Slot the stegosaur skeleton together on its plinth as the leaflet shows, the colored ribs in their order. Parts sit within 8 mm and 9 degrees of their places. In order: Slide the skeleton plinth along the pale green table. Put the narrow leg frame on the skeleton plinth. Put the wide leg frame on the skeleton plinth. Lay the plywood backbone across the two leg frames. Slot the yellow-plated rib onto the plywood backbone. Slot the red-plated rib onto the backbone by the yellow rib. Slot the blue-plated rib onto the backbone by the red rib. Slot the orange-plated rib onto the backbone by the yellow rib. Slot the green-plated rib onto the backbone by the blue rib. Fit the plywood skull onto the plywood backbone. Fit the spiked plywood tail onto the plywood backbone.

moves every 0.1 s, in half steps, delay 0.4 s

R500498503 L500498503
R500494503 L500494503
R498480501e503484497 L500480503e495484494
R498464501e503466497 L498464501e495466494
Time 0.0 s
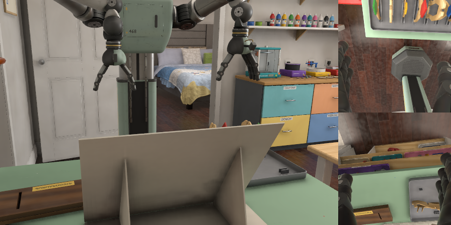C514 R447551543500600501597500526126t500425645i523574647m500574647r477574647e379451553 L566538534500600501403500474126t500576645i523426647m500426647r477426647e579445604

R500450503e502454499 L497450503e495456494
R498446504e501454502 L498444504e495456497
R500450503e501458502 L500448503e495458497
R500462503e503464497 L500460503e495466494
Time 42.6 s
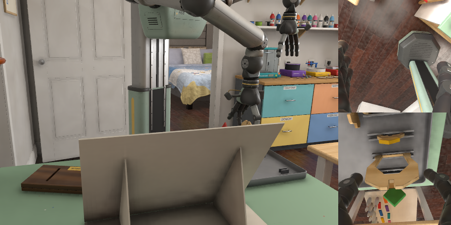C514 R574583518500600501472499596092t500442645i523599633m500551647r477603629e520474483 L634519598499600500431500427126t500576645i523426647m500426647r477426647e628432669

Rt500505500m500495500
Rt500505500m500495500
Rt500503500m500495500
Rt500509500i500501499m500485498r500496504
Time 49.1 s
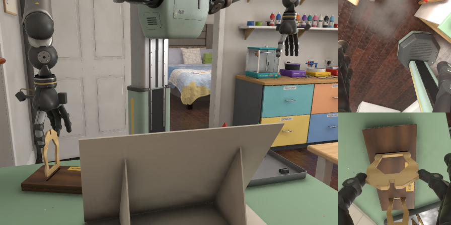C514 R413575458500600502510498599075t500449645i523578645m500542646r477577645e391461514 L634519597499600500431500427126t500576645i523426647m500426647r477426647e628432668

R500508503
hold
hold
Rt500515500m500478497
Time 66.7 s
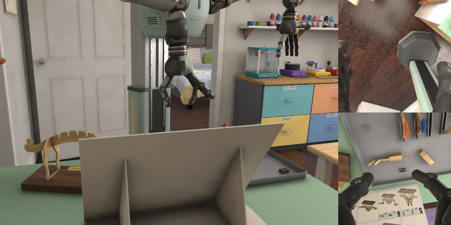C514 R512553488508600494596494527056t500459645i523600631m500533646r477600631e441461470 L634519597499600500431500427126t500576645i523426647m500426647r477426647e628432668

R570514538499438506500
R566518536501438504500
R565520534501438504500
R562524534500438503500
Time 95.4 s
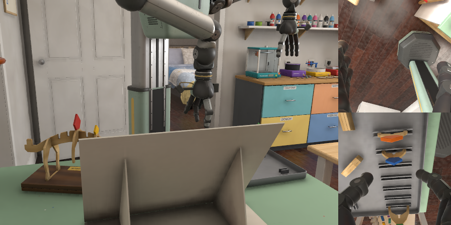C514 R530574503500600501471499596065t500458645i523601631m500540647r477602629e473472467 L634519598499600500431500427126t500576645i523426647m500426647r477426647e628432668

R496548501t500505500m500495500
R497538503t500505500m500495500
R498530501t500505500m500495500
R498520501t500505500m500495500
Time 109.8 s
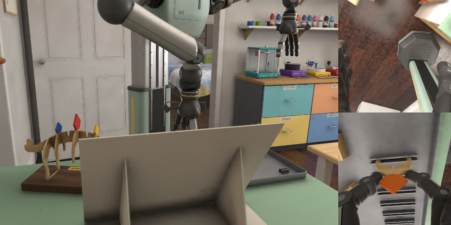C514 R518590500500600501471499596033t500473645i523598633m500523647r477602629e461481469 L634519598499600500431500427126t500576645i523426647m500426647r477426647e628432668

Rt500508497i500502498m500486494r500496503
Rt500513495i500499501m500478490r500494505
Rt500516494i500496503m500476489r500494505
Ri500495504r500494505
Ri500495504r500494505
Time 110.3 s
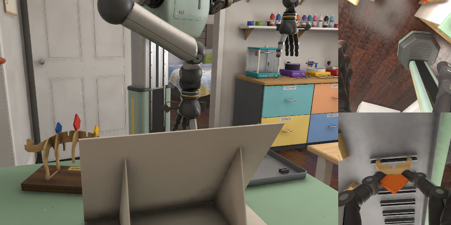C514 R518590500500600501471499596025t500477645i523598633m500519648r477602629e461481469 L634519598499600500431500427126t500576645i523426647m500426647r477426647e628432668

Ri500495504r500493505
Rr500493504
R498494501r500494504
R498478501r500493504
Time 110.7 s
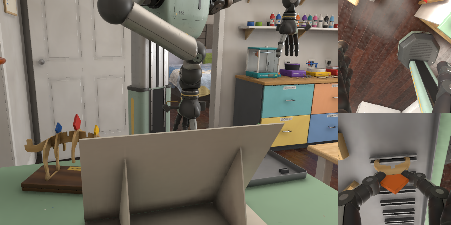C514 R518590500500600501471499596021t500478644i523594636m500517646r477596634e461481469 L634519598499600500431500427126t500576645i523426647m500426647r477426647e628432668

R494468499r500493504
R487470497r500495503
R472476492r500496502
R454474486500502500500
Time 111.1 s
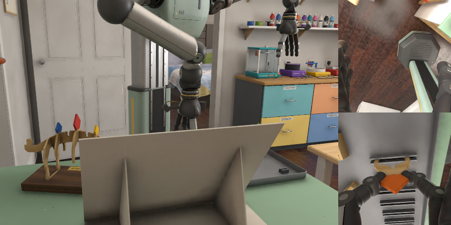C514 R518590500500600501471499596021t500479644i523588641m500517646r477588640e461481469 L634519598499600500431500427126t500576645i523426647m500426647r477426647e628432668

R432470478500504500500e427466509
R414466475500504500500e406460518
R404462473500506500500r500498500e392458530
R402462473501508502500
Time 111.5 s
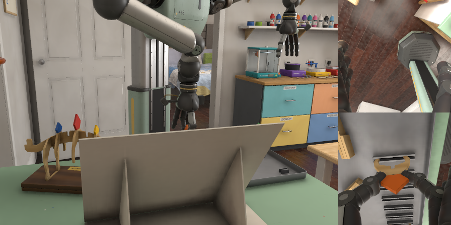C514 R516584499500600501471499596020t500479644i523587641m500517646r477582644e457478468 L634519598499600500431500427126t500576645i523426647m500426647r477426647e628432668

R403460474503508500500
R401456475503508500500
R402454480501508502500
R405450480501510502500
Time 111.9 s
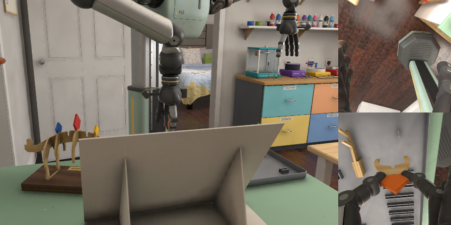C514 R499576493500600501475499597020t500479644i523587641m500517646r477580644e437470472 L634519597499600500431500427126t500576645i523426647m500426647r477426647e628432668

R411442481501512502500
R414434481501514502500e426478586
R425426479503516500500e439478580
R439420473503518500500e461464559
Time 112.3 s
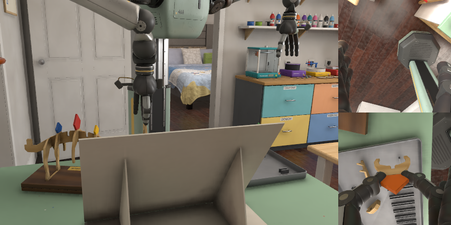C514 R478567487500600503480498598020t500479644i523587641m500517646r477578644e413461486 L634519597499600500431500427126t500576645i523426647m500426647r477426647e628432668

R448422460503520500500e483452535
R456432441504520502500e501450510
R460450427504516502500e511456491
R460478421503512500500e517462480
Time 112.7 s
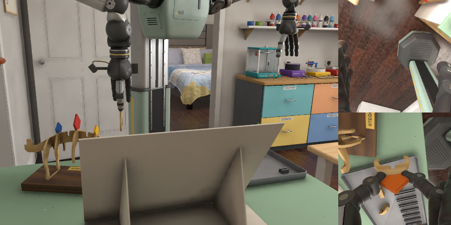C514 R460553483500600504491496599020t500479644i523587641m500517646r477578644e397455504 L634519598499600500431500427126t500576645i523426647m500426647r477426647e628432668

R458508425500510500500e525460474
R460538437500506500500e526480468
R470556455
R480570470
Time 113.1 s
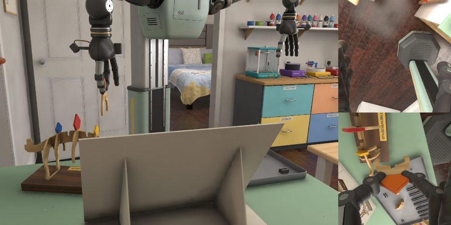C514 R450539471501600506504494600020t500479644i523587641m500517646r477578644e395445508 L634519598499600500431500427126t500576645i523426647m500426647r477426647e628432668

R488568486498502501500
R495552497
R498532501
hold
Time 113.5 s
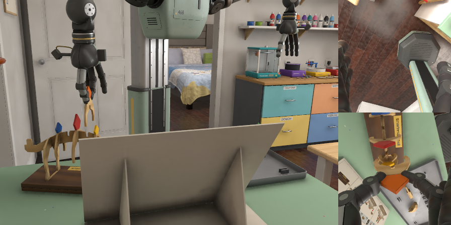C514 R443546456501600508509492599020t500479644i523587641m500517646r477578644e400441502 L634519597499600500431500427126t500576645i523426647m500426647r477426647e628432668

R499500506
hold
hold
hold
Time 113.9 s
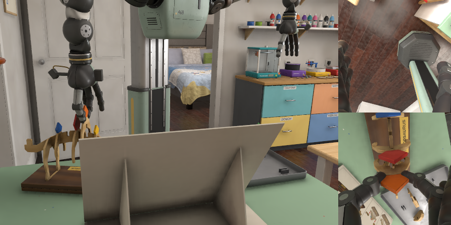C514 R441558454501600507510493599020t500479644i523587641m500517646r477578644e403445498 L634519597499600500431500427126t500576645i523426647m500426647r477426647e628432668

hold
R501498502
hold
hold
hold
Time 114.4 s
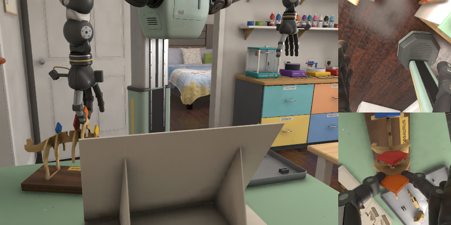C514 R441558454501600507510493599020t500479644i523587641m500517646r477578644e402445498 L634519597499600500431500427126t500576645i523426647m500426647r477426647e628432668

R501504504503500500500
R503510503
R501516502503498500500
R498516501
R500516503500500500500
R500516503
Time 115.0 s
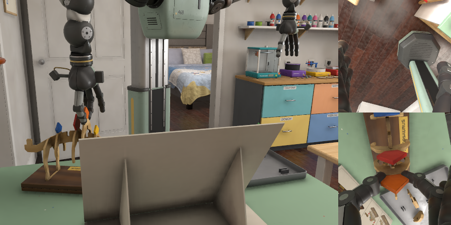C514 R442559454501600508510492599020t500479644i523587641m500517646r477578644e403445497 L634519597499600500431500427126t500576645i523426647m500426647r477426647e628432668

R500516503
R498516504
R500516503
R501516502
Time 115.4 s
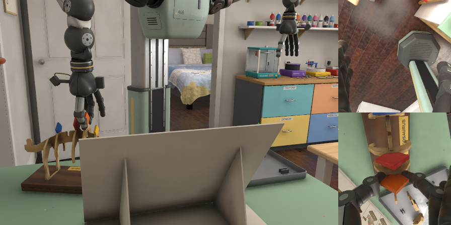C514 R442563454501600509509491599020t500479644i523587641m500517646r477578644e404447496 L634519597499600500431500427126t500576645i523426647m500426647r477426647e628432668

hold
hold
hold
Rt500507498i500501500m500488496
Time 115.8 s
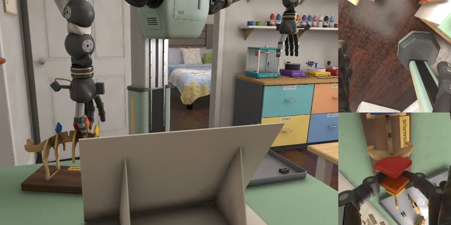C514 R442567454501600509509491599020t500479644i523587641m500517646r477578644e405449494 L634519597499600500431500427126t500576645i523426647m500426647r477426647e628432668

R498498501t500499500m500499500
Rm500501500
Rt500499500
R500496503t500499500i500499501m500501500
Rt500499500i500499501m500501500r500502499
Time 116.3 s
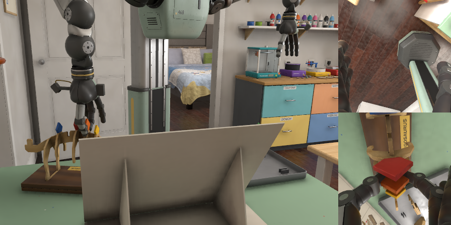C514 R442567454501600509509491599020t500479644i523588641m500517646r477578644e405449494 L634519597499600500431500427126t500576645i523426647m500426647r477426647e628432668

Rt500495500i500501500m500506500r500503499
R500496503t500489501i500508494m500512500r500513493
R500482500t500486501i500506495m500514500r500516491
R500468500t500486501i500511491m500513500r500516490
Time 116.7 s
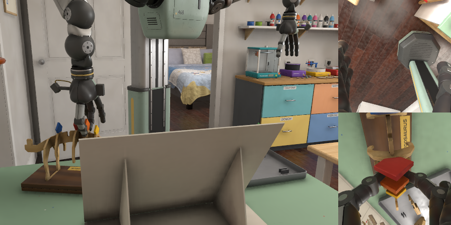C514 R442567454501600509509491599024t500477644i523588641m500519646r477578644e405449494 L634519597499600500431500427126t500576645i523426647m500426647r477426647e628432668

R504468502t500487500i500510492m500512500r500513491
R509474505t500489500i500509493m500511500
R526482509i500506495r500505496
R547488518500496500500t500497500i500505496m500504500r500502498
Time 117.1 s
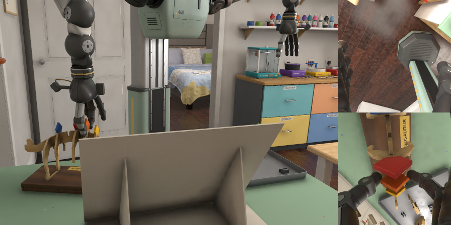C514 R442566454501600509509491599041t500469645i523590639m500528647r477588639e405448494 L634519597499600500431500427126t500576645i523426647m500426647r477426647e628432668

R570492528498494501500t500499500
R588494534497492500500
R599494537499492498500i500504496r500503498
R597494539499492498500i500504496
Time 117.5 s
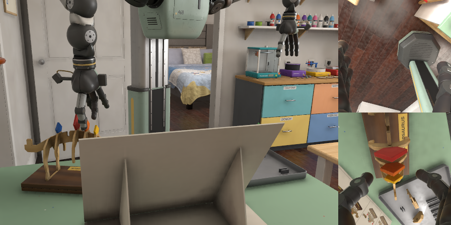C514 R445560455501600509509491599067t500457645i523596635m500541647r477601630e404447495 L634519597499600500431500427126t500576645i523426647m500426647r477426647e628432668

R599494540497490500500r500503498
R597496541497490500500
R597496541499490498500
R598496543499488498500
